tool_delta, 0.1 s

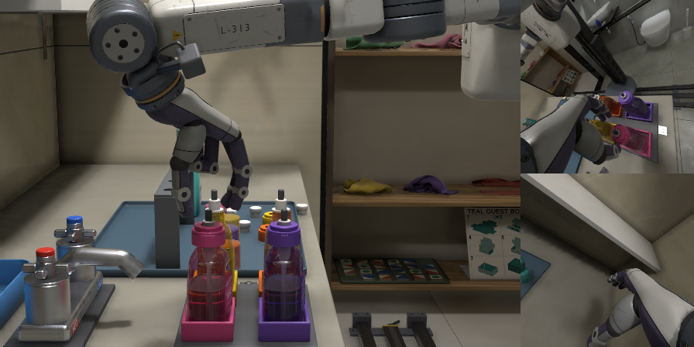R -29 -16 1771, 0 100 0, -99 0 17, 96, tips 15 -12 123, 21 106 124, 4 106 125, -13 107 122, -28 104 102. L -60 214 927, -1 100 0, -76 -1 -65, 50, tips 15 -15 124, 24 -79 125, 7 -80 125, -10 -41 64, -21 -39 59. Base. Camera 377, 0 19 98, 100 0 0

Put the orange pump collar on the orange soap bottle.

R500500500t500500500 L478473474500500472501t500500500i500500500m500500500r500500501l501500500 B500500500
